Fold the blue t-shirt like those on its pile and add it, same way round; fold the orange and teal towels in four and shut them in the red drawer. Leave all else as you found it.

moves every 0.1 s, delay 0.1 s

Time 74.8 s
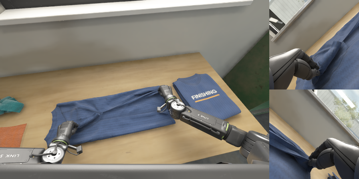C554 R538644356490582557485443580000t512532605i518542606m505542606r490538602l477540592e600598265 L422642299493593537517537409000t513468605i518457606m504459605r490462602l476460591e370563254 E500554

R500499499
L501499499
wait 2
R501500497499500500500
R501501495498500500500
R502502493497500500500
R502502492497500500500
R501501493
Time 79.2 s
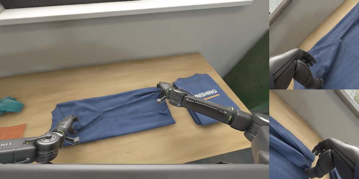C554 R538643353496597525483474595047t513510605i518569605m503569605r490569602l477571591e603588276 L422641300497599514517514403047t513490604i518431605m503431605r489431602l477429592e369558250 E500554

hold
R497497499497500500500 L502499502498500500500
R493495498493500499500 L504497505495500499500
R488492498488500498500 L508496509491500498500
R485490498483500497500 L510496511487500497500
R484491498481500497500 L512496511485500497500
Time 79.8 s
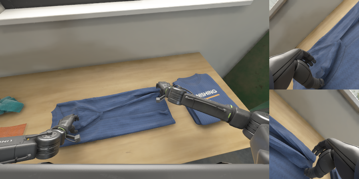C554 R536642353497598520483480596047t513510605i518569605m503569605r490569602l477571591e602587279 L423641301498600510518510402047t513490604i518431605m503431605r489431602l477429592e369558251 E500554

R483493498479500496500 L512497510484500497500
R484498499479500496500 L513500508483500497500
R484502500479499496500 L513503507483500497500
R485508500479499496500 L512506506483500496500
R486512500480500497500 L511508505484500496500
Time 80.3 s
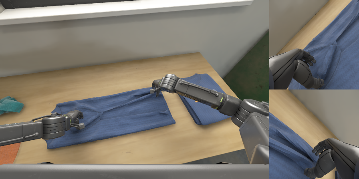C554 R530640352501600492483508598047t513510605i518569605m503569605r490569602l477571591e595584289 L427641304502599487518487402047t513490604i518431605m503431605r489431602l477429592e370559257 E500554

R490512495483500497500e478498517 L510507500486500497500
R494510490488500498500 L509505495488500497500
R499506483493500499500 L508503488490500498500
R503504477 L509501483493500499500
R506502473 L509500480494500499500
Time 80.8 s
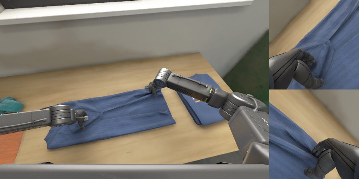C554 R526645349505595471483530594047t513510605i518569605m503569605r490569602l477571591e588584294 L431644303506595468517468407047t513490604i518431605m503431605r489431602l477429592e372561263 E500554

R507501472 L509500478495500499500
R507500472 L509500478494500499500e500498503
R506500473e515495492 L509500479494500499500e501499504
R506500473e515490495 L509499480494500499500
R505499473 L509498481493500499500
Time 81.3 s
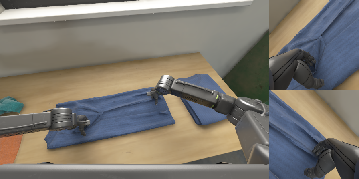C554 R528645339505595470483530594047t513510605i518569605m503569605r490569602l477571591e594585290 L435644296507592461516460410047t513490604i518431605m503431605r489431602l477429592e373561264 E500554

R505497472500500500500 L508495483493501499500
R503493473501500500500 L508491487492501499500
R501487477503500500500e511491495 L506486492493500499500
R499482481503500501500e510485500 L505483496494500499500
R499481487503500501500e508483503 L504482498495500499500
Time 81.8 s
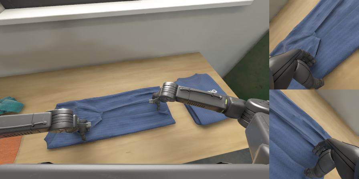C554 R529644329505596471483529594047t513510605i518569605m503569605r490569602l477571591e599582286 L438641289508587452515451414047t513490604i518431605m503431605r489431602l477429592e373561265 E500554

R499483491e505485504 L503485498
R499489495501500500500e503491503 L502490499
Re501495503 L501494499499500500500
hold
R500499499 L500499499
